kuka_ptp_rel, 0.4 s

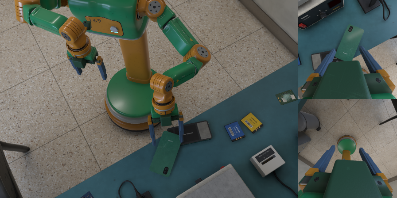R joints 123 2 -92 74 -57 98 -106, 329 21 154, 0 0 -100, 0 -100 0, 80. L joints 59 54 -38 98 53 -100 45, 463 315 50, 42 17 -89, 36 -93 -1, 80. Torso joints 627. Camera 773 398 1003, -42 -17 -89, -26 96 -7

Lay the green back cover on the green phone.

R: PTP_REL {A1 0.03, A2 0.11, A3 0.02, A4 0.17, A5 0.02, A6 -0.03, A7 0.06}
L: PTP_REL {A1 12.29, A2 -9.25, A3 -4.45, A4 -29.51, A5 5.58, A6 -0.71, A7 -34.83}
